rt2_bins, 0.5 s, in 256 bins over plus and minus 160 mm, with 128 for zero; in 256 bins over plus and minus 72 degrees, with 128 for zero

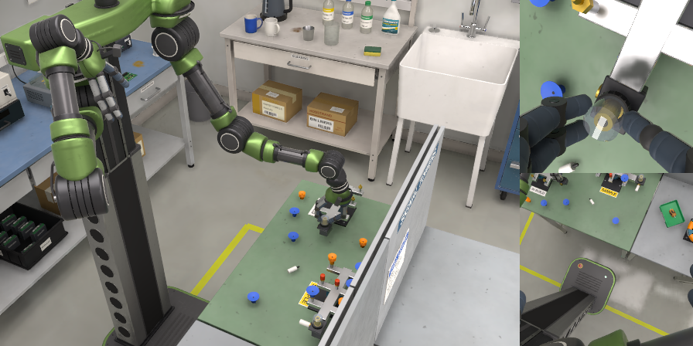R 234 -231 1605, 32 22 -92, 47 -88 -5, 126, tips 0 -75 146, 12 74 147, -12 74 147. L 604 265 953, -32 -9 -94, 90 27 -34, 24, tips 0 21 145, 12 -20 146, -12 -20 146. Base. Camera 1125 -1134 2285, -39 70 -61, 88 47 -3

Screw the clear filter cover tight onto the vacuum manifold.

0 128 128 128 128 128 128 0 128 128 128 128 128 128 128 128 128 126 129 128 128 128 206 185 128 132 128 128 122 128 128 123 128 128 128 128
